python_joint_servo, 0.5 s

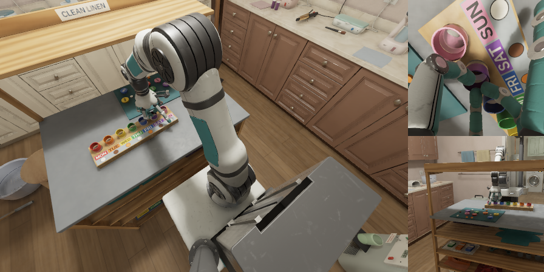R joints -8 22 105 0 53 -91, 570 69 63, 0 0 -100, -15 99 0, 13, tips 0 -15 133, 102 -33 139, 9 11 133, -8 11 133, -102 -33 139. Torso joints 585. Base. Camera -2 148 676, 43 -30 -85, -58 -82 0
arm.servo_j([-0.133, 0.376, 1.837, 0.001, 0.926, -1.584])
arm.gripper.move(0.013)
arm.move_thumb(0.000, -0.015, 0.133)
arm.move_index(0.102, -0.033, 0.139)
arm.move_middle(0.009, 0.011, 0.133)
arm.move_ring(-0.008, 0.011, 0.133)
arm.move_little(-0.102, -0.033, 0.139)
torso.move(0.585)
base.move(0.000, 0.000, 0.000)

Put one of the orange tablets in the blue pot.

arm.servo_j([-0.127, 0.383, 1.806, 0.000, 0.951, -1.633])
arm.gripper.move(0.033)
arm.move_thumb(0.000, -0.025, 0.133)
arm.move_index(0.112, -0.036, 0.130)
arm.move_middle(0.015, 0.020, 0.133)
arm.move_ring(-0.014, 0.020, 0.133)
arm.move_little(-0.112, -0.036, 0.130)
